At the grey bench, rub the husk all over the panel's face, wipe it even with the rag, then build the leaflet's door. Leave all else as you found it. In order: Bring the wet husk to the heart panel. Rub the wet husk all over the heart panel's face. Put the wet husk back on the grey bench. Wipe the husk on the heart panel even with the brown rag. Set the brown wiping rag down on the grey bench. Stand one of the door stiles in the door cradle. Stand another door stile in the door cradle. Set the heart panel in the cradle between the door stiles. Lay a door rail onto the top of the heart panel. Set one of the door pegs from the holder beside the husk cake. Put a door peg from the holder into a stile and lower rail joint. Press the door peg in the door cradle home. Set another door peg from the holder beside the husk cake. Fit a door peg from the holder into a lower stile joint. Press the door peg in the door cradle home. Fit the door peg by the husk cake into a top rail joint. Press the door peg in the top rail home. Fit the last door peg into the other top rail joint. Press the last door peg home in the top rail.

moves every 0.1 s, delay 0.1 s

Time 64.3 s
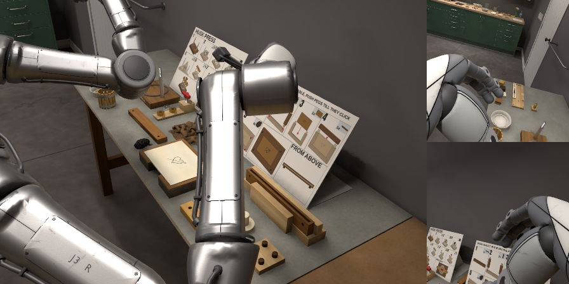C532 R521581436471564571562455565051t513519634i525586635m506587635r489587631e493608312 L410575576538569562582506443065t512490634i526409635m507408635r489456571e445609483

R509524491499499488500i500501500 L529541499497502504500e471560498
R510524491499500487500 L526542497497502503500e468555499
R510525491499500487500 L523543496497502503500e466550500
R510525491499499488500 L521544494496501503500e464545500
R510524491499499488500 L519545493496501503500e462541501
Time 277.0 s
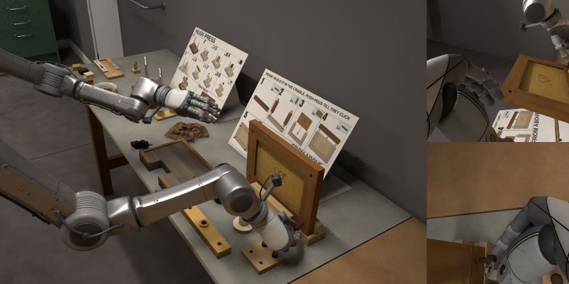C532 R552683436551554567537557427003t516537634i517564635m507549568r489546561e429654412 L497646514587549496470559575054t513484634i525414635m506414635r489413631e363635560

R500497502498501503500t500506499m499499503
R501496502t500506498
R501497502499500501500
R501498502
R502498501
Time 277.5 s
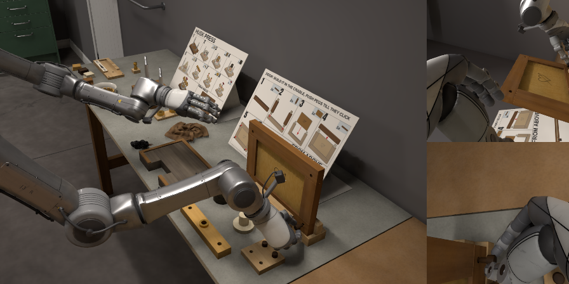C532 R553683437549557566534557425002t516537634i517564636m507548571r489545562e431652414 L497646514587549496470559575054t513484634i525414635m506414635r489413631e363635560

hold
hold
hold
R501499502
R503499503
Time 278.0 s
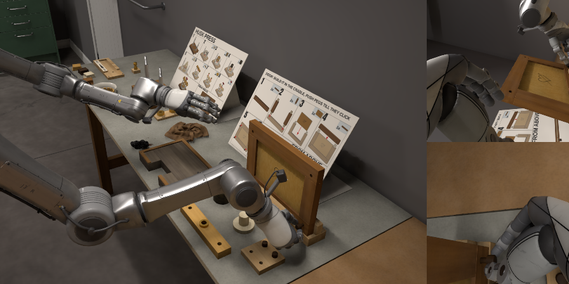C532 R554683437549557566534557425002t516537634i517564636m507548571r489545562e432652414 L497646514587549496470559575054t513484634i525414635m506414635r489413631e363635560

hold
Rt500507499i501493498
Rt500508498i501491497m500500499
Rt501510498i502490497m500501498r500501499
R500499501t501512496i502488496
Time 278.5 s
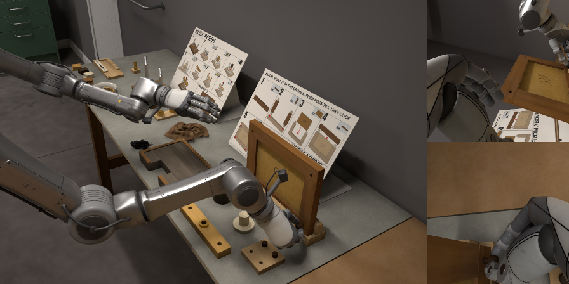C532 R554683437549557566535557425002t516537634i517563635m507548570r489546562e432651414 L497646514587549496470559575054t513484634i525414635m506414635r489413631e363635560

R502499502t501513496i502487496r500501498
R503498503t501513496m500500499
Rt501512496
Rt500513496
Rt500513496
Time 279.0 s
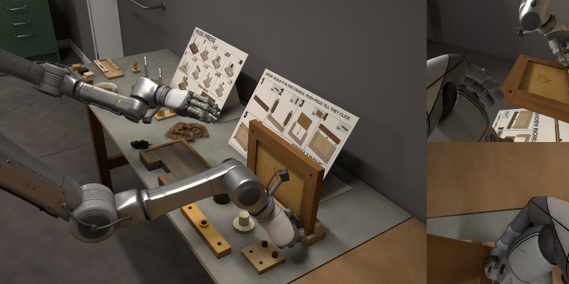C532 R555683438549557566534557425002t516538634i517563635m507549568r489547560e433650414 L497646514587549496470559575054t513484634i525414635m506414635r489413631e363635560

Rt500513496
R499499500t500513496
Rt500513496
Rt500513496
Rt500512496
R499499500t500512496
Rt500513496
Rt501513496i502488496
Rt501513496
Rt501513496
Rt501513496
Rt501513496
Rt501513496
Rt501513496
Rt500507498i501493498
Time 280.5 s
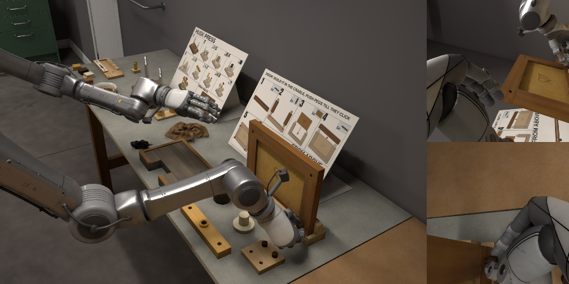C532 R555683437549557566535557425002t516537634i517563636m507549568r489547560e433651414 L497646514587549496470559575054t513484634i525414635m506414635r489413631e363635560

Rt500501500i500499500
Rt500499500i500501500
hold
Rt500499500i500501500
Ri500501500
R498498500t499496500i499505500
Rt499495499m500498504r500498505
Rt499497500m500497505
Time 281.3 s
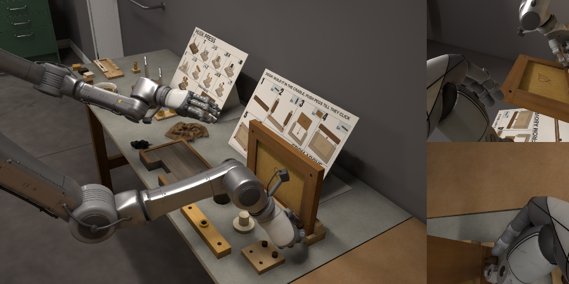C532 R555683437549557566535557425009t516532634i517568636m507548569r489546561e433651414 L497646514587549496470559575054t513484634i525414635m506414635r489413631e363635560

Rm500500506r500499506
R497498499m500500504r500499506
R494496497r500499505
R491495497m500500502
R489494499m500500502r500500502
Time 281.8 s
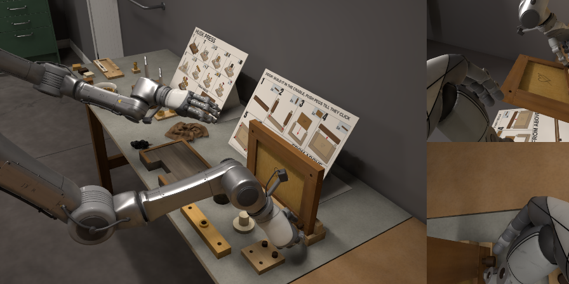C532 R553682436549557566534557425011t515531635i516570636m507546575r489544570e431652414 L497646514587549496470559575054t513484634i525414635m506414635r489413631e363635560

R489492502m500500502
R490491507m500500502
R492493508m500500502
R496495504m500500502
Rm500501502
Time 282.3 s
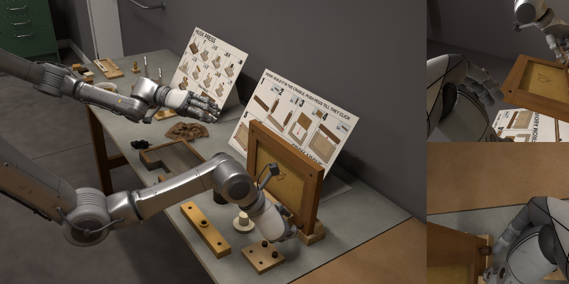C532 R549679439549557566534557425011t515531635i516570636m507546578r489544572e429654415 L497646514587549496470559575054t513484634i525414635m506414635r489413631e363635560

hold
Rm500501501
R500499501
R503499503
R505499504
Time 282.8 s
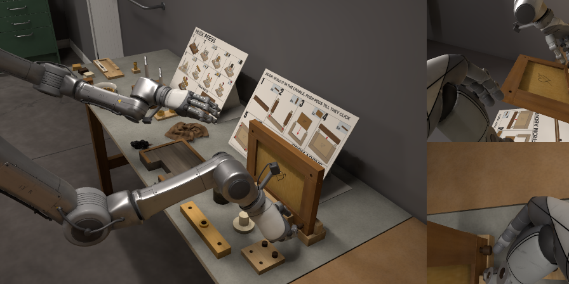C532 R550679439549557566535557425011t515531635i516570636m507547580r489544572e429653415 L497646514587549496470559575054t513484634i525414635m506414635r489413631e363635560

R506499504
R507498506
R508499508
R508500509
hold
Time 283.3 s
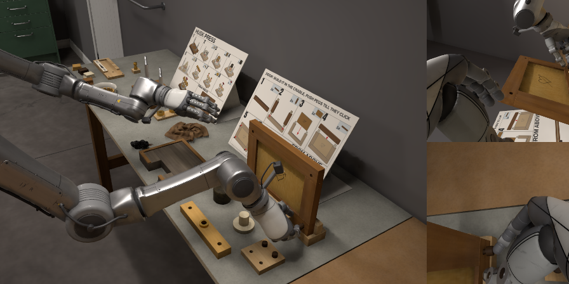C532 R551679439549558565533557424011t515531635i516569635m507547580r489544572e431651416 L497646513587549496470559575054t513484634i525414635m506414635r489413631e364635560

hold
R500499505
R494499501e494506491
R495500500501499499500e496505490
R498499501
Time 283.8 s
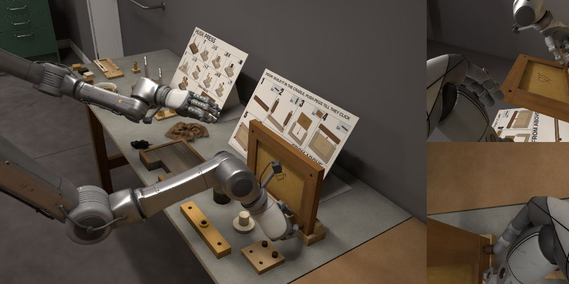C532 R551680440549558565533557425011t515531635i516570636m507547580r489544572e430653414 L498647514587549496470559575054t513484634i525414635m506414635r489413631e363635560

R501496503
R504497505
R507498507
R509499509i501498499
Ri501498499
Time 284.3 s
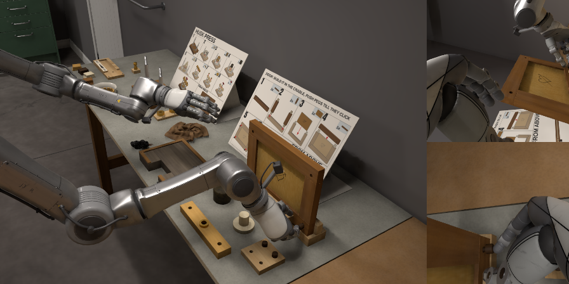C532 R551680440549558565532557424012t515531635i516571636m507547580r489544572e432652415 L497646513587549496470559575054t513484634i525414635m506414635r489413631e364635560

hold
Ri501497500
Ri501497500
R506497507i501496500
R500498504
R494497500
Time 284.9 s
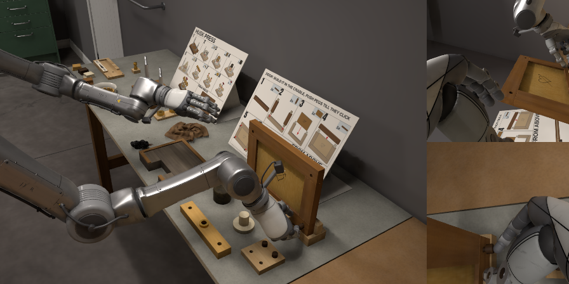C532 R551680440549558564532557424012t515531635i516572635m507547580r489544572e431652415 L497646514587549496470559575054t513484634i525414635m506414635r489413631e364635560

R493496499
R495493500i501496500
R498493501i500499500
R500496501
R503498503i499502500
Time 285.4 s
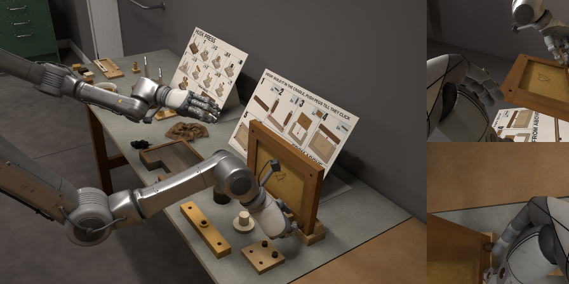C532 R550678440549557566534557425010t515531635i517567635m507547580r489544572e430653415 L497646514587549496470559575054t513484634i525414635m506414635r489413631e363635560

R505499505
R506500506
R506501505i499503501
R503500503i499505501
hold
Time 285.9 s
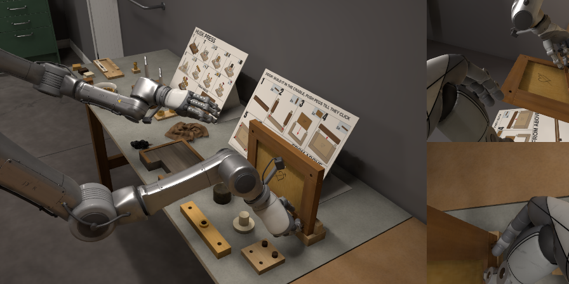C532 R553678443549557566534557425009t515531635i517566635m507547580r489544572e433651416 L497646514587549496470559575054t513484634i525414635m506414635r489413631e363635560

Ri499506501
Ri499507501
R498500499
R492501495i499508501
R486502489i499508501
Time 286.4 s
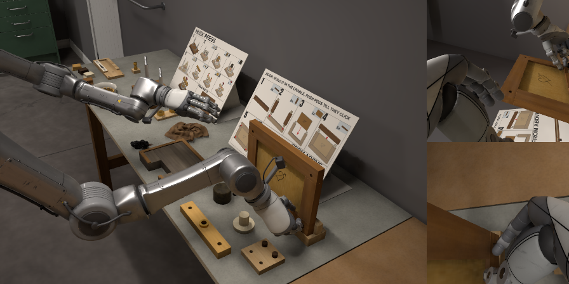C532 R553678443550557566534557425010t515531635i517567635m507547580r489544572e432651416 L497646514587549496470559575054t513484634i525414635m506414635r489413631e363635560

R483503484
R484504483
R490502490i500499500
R496499497i500496500
Ri500496500
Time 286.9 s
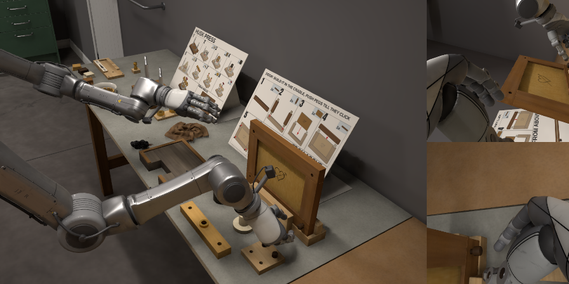C532 R547680436550557566534557425013t515531635i516573636m507547580r489544572e426656413 L497646514587549496470559575054t513484634i525414635m506414635r489413631e363635560

hold
hold
R501498503
R504497506
R506497507
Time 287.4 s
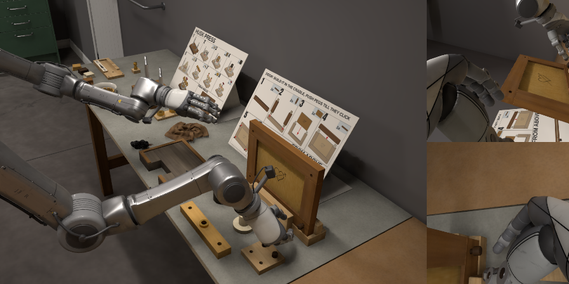C532 R547680437549557566534557425011t515531635i516570636m507547580r489544572e427655413 L497646514587549496470559575054t513484634i525414635m506414635r489413631e363635560

R506496507e509493501
R505497507
R505498506
R505499506
R506498506i500499500
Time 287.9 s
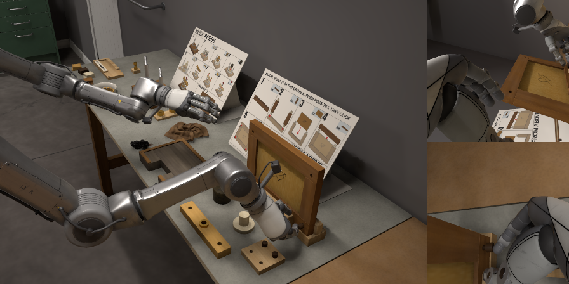C532 R550679440549557566534557425011t515531635i516570636m507547580r489544572e430653414 L497646514587549496470559575054t513484634i525414635m506414635r489413631e363635560

R508498508
R509499509
hold
R506499507i500501500
hold
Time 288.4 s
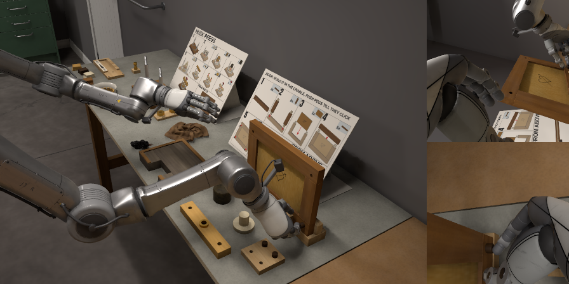C532 R552679441549558565532557424010t515531635i516569635m507547580r489544572e432651415 L497646513587549496470559575054t513484634i525414635m506414635r489413631e364635560

hold
R499499502
R491499497i500502501
R485500490
R482498485
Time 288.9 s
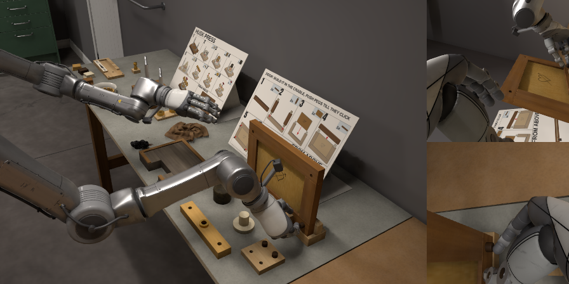C532 R550680441549557565534557425011t515531635i516570636m507547580r489544572e429654414 L498647514587549496470559575054t513484634i525414635m506414635r489413631e363635560

R487497489i500499500
hold
hold
hold
hold
